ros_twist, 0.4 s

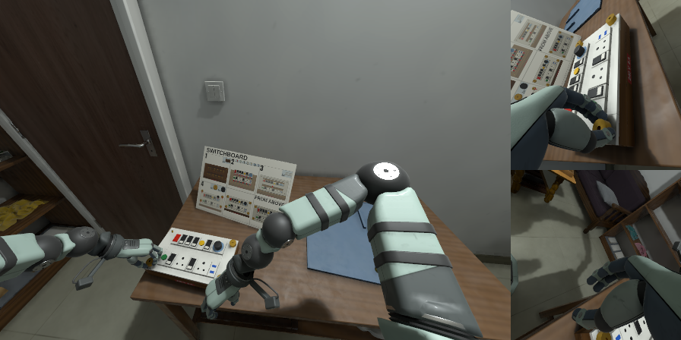R 300 17 880, -1 0 -100, -12 99 0, 35, tips 13 16 105, 20 63 106, 5 63 105, -8 34 55. L 488 241 845, 0 0 -100, -22 98 0, 15, tips 16 -29 104, 20 -53 105, 5 -60 104, -9 -34 55. Base. Camera 138 -21 1412, 78 -21 -59, -26 -97 0

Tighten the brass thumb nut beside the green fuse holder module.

right_twist: {linear: {x: 0.001, y: 0.000, z: 0.000}, angular: {x: 0.00, y: 0.00, z: 0.00}}
right_gripper: {position: 0.035}
right_thumb: {thumb_x: 0.000, thumb_y: 0.000, thumb_z: 0.000}
right_index: {index_x: 0.000, index_y: 0.000, index_z: 0.000}
right_middle: {middle_x: 0.000, middle_y: 0.000, middle_z: 0.000}
right_ring: {ring_x: 0.000, ring_y: 0.000, ring_z: 0.000}
left_twist: {linear: {x: 0.006, y: 0.003, z: -0.002}, angular: {x: 0.00, y: -0.02, z: -2.24}}
left_gripper: {position: 0.000}
left_thumb: {thumb_x: 0.003, thumb_y: -0.012, thumb_z: -0.004}
left_index: {index_x: -0.001, index_y: 0.006, index_z: -0.001}
left_middle: {middle_x: 0.000, middle_y: 0.005, middle_z: -0.001}
left_ring: {ring_x: 0.000, ring_y: 0.000, ring_z: -0.006}
cmd_vel: {linear: {x: 0.000, y: 0.000}, angular: {z: 0.000}}
